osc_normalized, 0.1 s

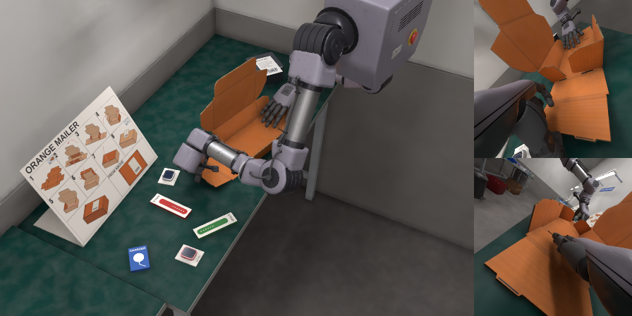R 335 -101 748, 1 19 -98, -4 98 19, 30, tips 55 104 74, 30 143 97, 5 155 100, -20 145 97, -44 122 86. L 362 336 802, 9 -7 -99, -52 84 -11, 29, tips 15 -16 109, 24 -77 110, 5 -44 75, -11 -40 66, -27 -37 60. Base. Camera -524 1213 2112, 45 -54 -71, -77 -64 0

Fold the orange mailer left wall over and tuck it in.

[0.000, 0.000, 0.000, 0.000, 0.000, 0.000, 0.69, 0.000, 0.000, 0.000, 0.000, 0.000, 0.000, 0.000, 0.000, 0.000, 0.000, 0.001, -0.006, 0.000, 0.000, 0.000, -0.004, -0.005, 0.028, 0.000, 0.000, 0.000, 0.45, 0.000, 0.000, 0.000, 0.000, 0.000, 0.000, 0.000, 0.000, 0.000, 0.000, 0.000, 0.000, 0.000, 0.000, 0.000, 0.000, 0.000, 0.000]
